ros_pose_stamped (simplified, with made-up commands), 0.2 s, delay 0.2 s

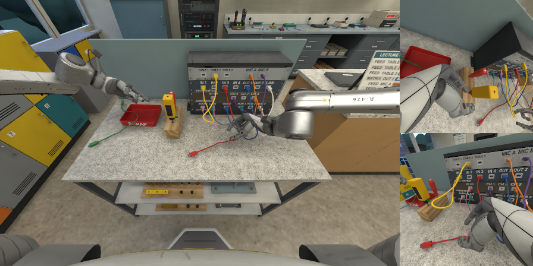R 513 -133 990, -1 64 -77, 100 2 0, 20, tips 14 26 134, 17 75 135, 7 47 80, -11 43 71. L 624 242 1082, -31 -85 -43, -81 0 59, 17, tips 15 -27 134, 16 -75 135, 7 -46 80, -11 -43 71. Base. Head 0 48. Camera 134 0 1410, 67 0 -74, 0 -100 0
right_pose: {position: {x: 0.5130, y: -0.1329, z: 0.9896}, orientation: {x: -0.658, y: -0.670, z: -0.239, w: 0.246}}
right_gripper: {position: 0.0196}
right_thumb: {thumb_x: 0.0145, thumb_y: 0.0256, thumb_z: 0.1342}
right_index: {index_x: 0.0167, index_y: 0.0755, index_z: 0.1352}
right_middle: {middle_x: 0.0067, middle_y: 0.0473, middle_z: 0.0802}
right_ring: {ring_x: -0.0108, ring_y: 0.0434, ring_z: 0.0711}
left_pose: {position: {x: 0.6238, y: 0.2418, z: 1.0822}, orientation: {x: 0.695, y: -0.480, z: 0.136, w: 0.518}}
left_gripper: {position: 0.0174}
left_thumb: {thumb_x: 0.0147, thumb_y: -0.0269, thumb_z: 0.1344}
left_index: {index_x: 0.0161, index_y: -0.0745, index_z: 0.1353}
left_middle: {middle_x: 0.0066, middle_y: -0.0465, middle_z: 0.0802}
left_ring: {ring_x: -0.0107, ring_y: -0.0433, ring_z: 0.0713}
base: {forward: 0.0000, left: 0.0000, turn_left: 0.000}
head: {pan: 0.001, tilt: 0.836}

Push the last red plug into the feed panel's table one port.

right_pose: {position: {x: 0.5099, y: -0.0592, z: 0.9322}, orientation: {x: -0.592, y: -0.730, z: -0.216, w: 0.265}}
right_gripper: {position: 0.0193}
right_thumb: {thumb_x: 0.0143, thumb_y: 0.0263, thumb_z: 0.1341}
right_index: {index_x: 0.0161, index_y: 0.0751, index_z: 0.1352}
right_middle: {middle_x: 0.0063, middle_y: 0.0466, middle_z: 0.0798}
right_ring: {ring_x: -0.0108, ring_y: 0.0434, ring_z: 0.0703}
left_pose: {position: {x: 0.6238, y: 0.2426, z: 1.0814}, orientation: {x: 0.694, y: -0.482, z: 0.137, w: 0.517}}
left_gripper: {position: 0.0173}
left_thumb: {thumb_x: 0.0145, thumb_y: -0.0263, thumb_z: 0.1343}
left_index: {index_x: 0.0160, index_y: -0.0735, index_z: 0.1353}
left_middle: {middle_x: 0.0065, middle_y: -0.0467, middle_z: 0.0805}
left_ring: {ring_x: -0.0107, ring_y: -0.0433, ring_z: 0.0715}
base: {forward: 0.0000, left: 0.0002, turn_left: 0.000}
head: {pan: 0.001, tilt: 0.833}
